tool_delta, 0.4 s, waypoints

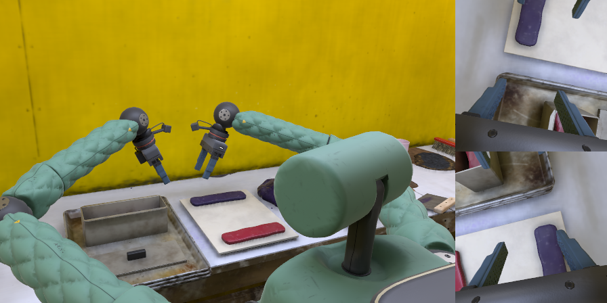R -70 531 1312, -37 91 -16, -38 0 92, 73. L -197 530 1260, 38 91 16, 38 0 -92, 72. Base. Camera 682, 1 33 94, 100 -3 0

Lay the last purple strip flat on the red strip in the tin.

R336529508500502500500 L590471622500501500500 B500500500
